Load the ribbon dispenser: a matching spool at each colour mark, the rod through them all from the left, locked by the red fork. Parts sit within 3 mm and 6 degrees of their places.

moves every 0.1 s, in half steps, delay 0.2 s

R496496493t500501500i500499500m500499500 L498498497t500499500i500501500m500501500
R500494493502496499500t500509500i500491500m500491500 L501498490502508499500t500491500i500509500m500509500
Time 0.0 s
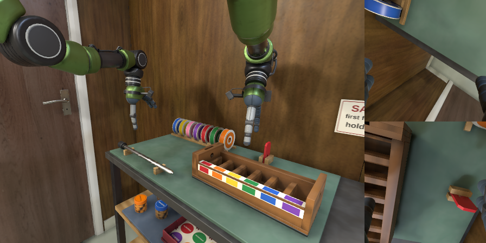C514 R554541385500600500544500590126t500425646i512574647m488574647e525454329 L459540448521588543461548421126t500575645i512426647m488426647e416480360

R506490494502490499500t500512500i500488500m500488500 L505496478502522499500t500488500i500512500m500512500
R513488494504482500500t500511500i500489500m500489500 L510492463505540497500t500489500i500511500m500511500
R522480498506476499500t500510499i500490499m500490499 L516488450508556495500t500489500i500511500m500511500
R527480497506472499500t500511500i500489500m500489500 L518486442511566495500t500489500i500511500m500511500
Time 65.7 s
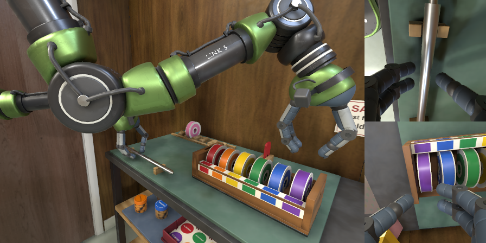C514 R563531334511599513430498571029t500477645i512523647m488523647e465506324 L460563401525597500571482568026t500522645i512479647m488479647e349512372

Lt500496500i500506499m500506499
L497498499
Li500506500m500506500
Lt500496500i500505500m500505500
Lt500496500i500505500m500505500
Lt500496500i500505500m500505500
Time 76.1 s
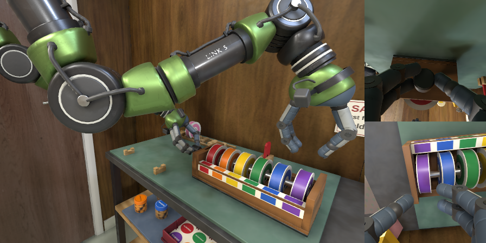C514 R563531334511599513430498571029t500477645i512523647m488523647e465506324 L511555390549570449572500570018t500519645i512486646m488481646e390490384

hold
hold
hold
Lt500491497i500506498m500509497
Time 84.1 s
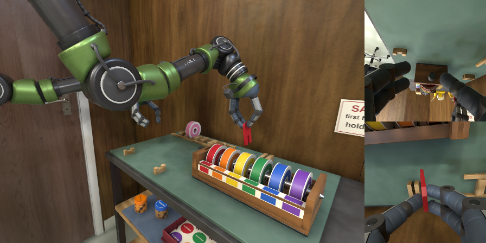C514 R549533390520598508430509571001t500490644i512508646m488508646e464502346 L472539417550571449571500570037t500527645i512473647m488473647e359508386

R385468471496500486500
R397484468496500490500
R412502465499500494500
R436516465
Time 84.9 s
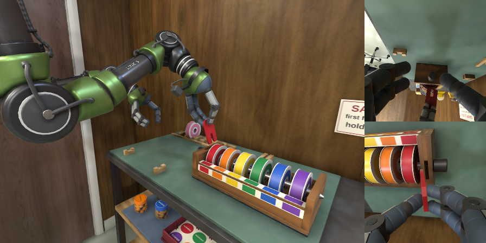C514 R519529380531595506431518570001t500491644i512508646m488508646e438513329 L472539417550571449571500570037t500527645i512473647m488473647e359507387

hold
R498502501499498503500
R498506501500498504500
R498508501500498504500
R497506502
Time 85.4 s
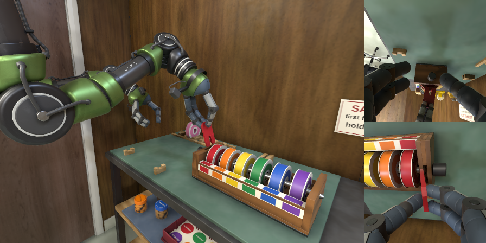C514 R518531379530595506430518570001t500491644i512508646m488508646e437513327 L472539417550571449571500570037t500527645i512473647m488473647e359507387

R495504503
R493502504
R492502503
R492502503
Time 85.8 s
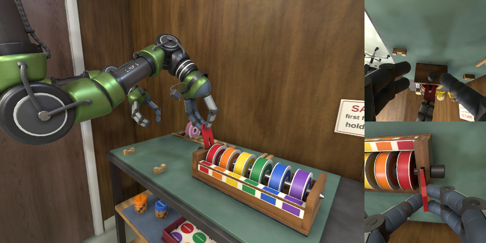C514 R518532380528596506429516569001t500491644i512508646m488508646e437513327 L472539417549571449571500570037t500527645i512473647m488473647e359507387

R496502500498500504500
R500500500498502508500t500513494m500487494
R504500500496502512500
R506500501497502514500
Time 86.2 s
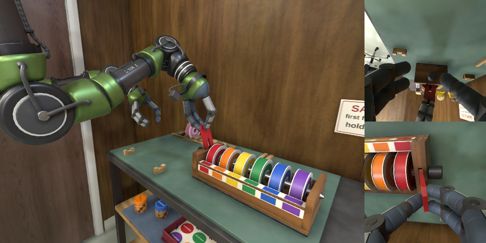C514 R517533380527596506429516569001t500491644i512508646m488508647e437513328 L472539417550571449571500570037t500527645i512473647m488473647e359507387

R510502501498502515500
R512500500499502517500
R508500497501502513500
R503498498
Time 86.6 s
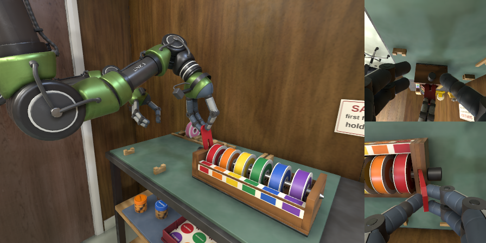C514 R518533381521598504429512569001t500491644i512508646m488508647e441512331 L472539417550571449571500570037t500527645i512473647m488473647e359507387

hold
hold
R503500493506500506500
R507504489512500511500
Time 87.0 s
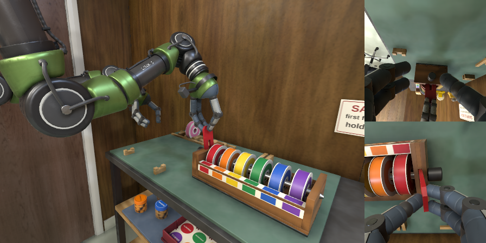C514 R519534381514599504429507570001t500491644i512508646m488508647e443512333 L472539417549571449571500570037t500527645i512473647m488473647e359507387

R510508486514500515500
R509512487513500513500
R505518492510500508500
R500524496
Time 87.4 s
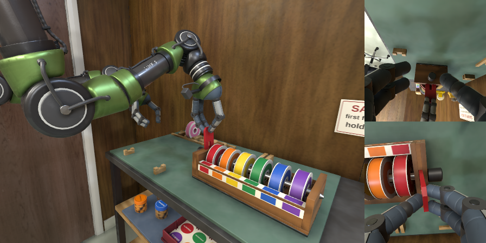C514 R520534380509599508429501570001t500491644i512508646m488508647e444511332 L472539417550571449571500570037t500527645i512473647m488473647e359507387

R497526499
R497526499500500500500
R497522499
R496520498
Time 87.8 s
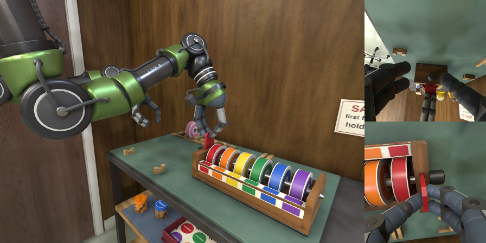C514 R521539379504599514429493570001t500491644i512508646m488508646e444512331 L472539417549571449571500570037t500527645i512473647m488473647e359507387

R499514498
R499510498
R497506499
hold
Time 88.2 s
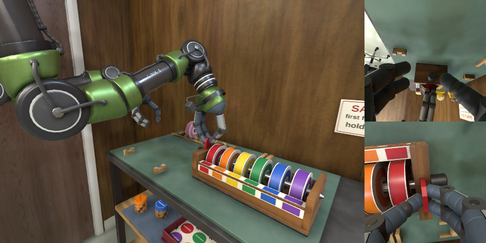C514 R521543379504599514429493570001t500491644i512508646m488508646e443512330 L472539417549571449571500570037t500527645i512473647m488473647e359507387

R497500499
hold
hold
R496500500t500506497i500493497m500493497
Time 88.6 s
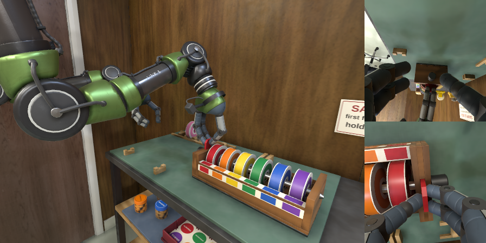C514 R521544379504599514429493570000t500491644i512508646m488508646e443512330 L472539417550571449571500570037t500527645i512473647m488473647e359507387

R494500501t500499500i500499500m500499500
Rt500499500i500502500m500502500
R496496500t500498500i500503500m500503500
R496474500t500497500i500504500m500504500
R498448497
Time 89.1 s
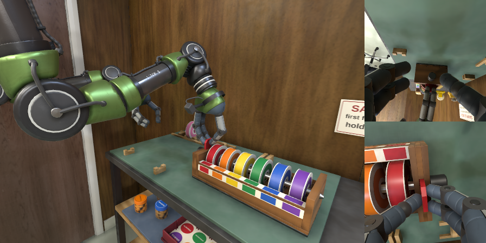C514 R521544379504599514429493570003t500489645i512509647m488509647e443512330 L472539417550571449571500570037t500527645i512473647m488473647e359507387

R507424481502500499500t500498500i500503500
R517416459502500499500i500503500m500503500
R530424432503500498500
R541438411504500495500t500499501
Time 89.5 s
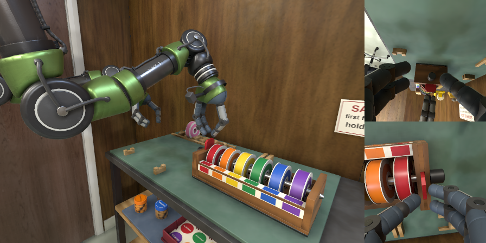C514 R522535377504599514429493570010t500486645i512513646m488512647e445512331 L472539417549571449571500570037t500527645i512473647m488473647e359507387

R547448398504500495500
R546454396504500495500
R539460412504500495500
R529468433
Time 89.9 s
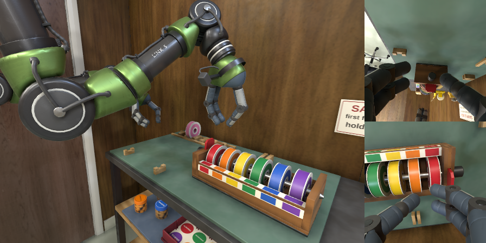C514 R528525364506598516429493570013t500485645i512515647m488515647e448511329 L472539417550571449571500570037t500527645i512473647m488473647e359507387

R515482460501500497500
hold
L497498499
hold
